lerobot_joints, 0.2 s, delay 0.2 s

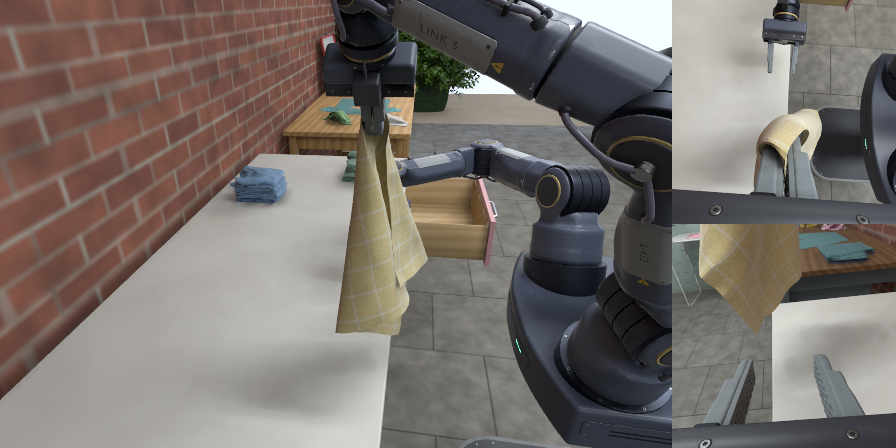R joints 65 77 81 102 -28 55 -76, 454 -109 982, 1 95 -31, 100 -1 0, 50. L joints 17 22 53 61 -7 99 -59, 448 114 1297, -1 -53 -85, -100 1 0, 2. Torso joints 531. Base. Camera 378 729 1457, 18 -87 -46, -98 -19 -3
{"right_j1.pos": 64.9, "right_j2.pos": 77.3, "right_j3.pos": 81.0, "right_j4.pos": 102.2, "right_j5.pos": -28.1, "right_j6.pos": 55.1, "right_j7.pos": -76.1, "right_grip.pos": 45, "left_j1.pos": 17.1, "left_j2.pos": 21.9, "left_j3.pos": 52.9, "left_j4.pos": 61.2, "left_j5.pos": -7.3, "left_j6.pos": 98.6, "left_j7.pos": -59.2, "left_grip.pos": 2, "t1.pos": 530.9, "forward.pos": 0.0, "left.pos": 0.0, "turn_left.pos": 0.0}

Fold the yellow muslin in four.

{"right_j1.pos": 65.0, "right_j2.pos": 77.2, "right_j3.pos": 81.1, "right_j4.pos": 102.3, "right_j5.pos": -28.1, "right_j6.pos": 55.1, "right_j7.pos": -76.1, "right_grip.pos": 45, "left_j1.pos": 17.2, "left_j2.pos": 21.7, "left_j3.pos": 53.0, "left_j4.pos": 61.4, "left_j5.pos": -7.2, "left_j6.pos": 98.5, "left_j7.pos": -59.2, "left_grip.pos": 3, "t1.pos": 530.9, "forward.pos": 0.0, "left.pos": 0.0, "turn_left.pos": 0.0}
